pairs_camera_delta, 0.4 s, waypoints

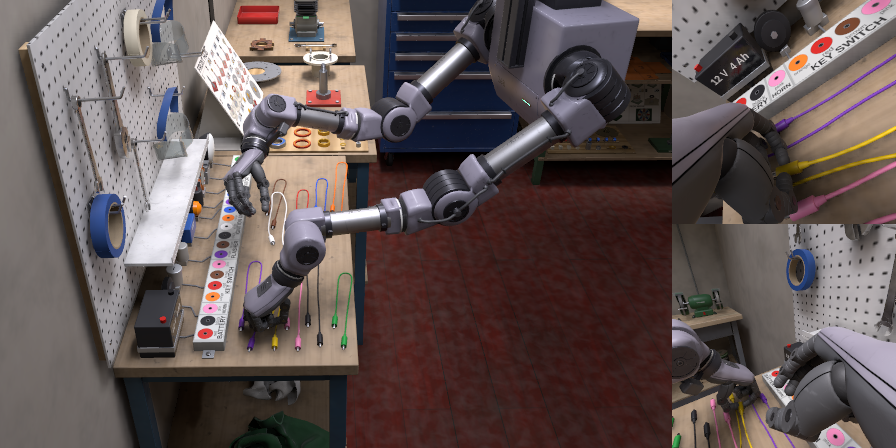R -172 -35 1518, 35 93 -11, -73 20 -66, 22, tips 15 28 125, 22 66 125, 5 65 125, -11 40 66, -27 37 60. L -139 216 1456, 13 83 54, 98 -19 6, 0, tips 15 -35 108, 22 -56 109, 5 -44 72, -11 -40 64, -27 -38 58. Base. Camera 1000, 0 -83 -56

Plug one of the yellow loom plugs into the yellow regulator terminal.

R: position x=+0 y=+0 z=+0 grip=-1 thumb thumb_x=+0 thumb_y=+0 thumb_z=+0 index index_x=+0 index_y=+0 index_z=+0 middle middle_x=+0 middle_y=+0 middle_z=+0 ring ring_x=+0 ring_y=+0 ring_z=+0 little little_x=+0 little_y=+0 little_z=+0 | L: position x=+0 y=-16 z=-10 rotation rx=+0.0 ry=+0.2 rz=+0.0 thumb thumb_x=+1 thumb_y=-6 thumb_z=-2 index index_x=+0 index_y=+6 index_z=-3 middle middle_x=+0 middle_y=+0 middle_z=-5 ring ring_x=+0 ring_y=+0 ring_z=-4 little little_x=+0 little_y=+0 little_z=-3 | base forward=+0 left=+0 turn_left=+0.0
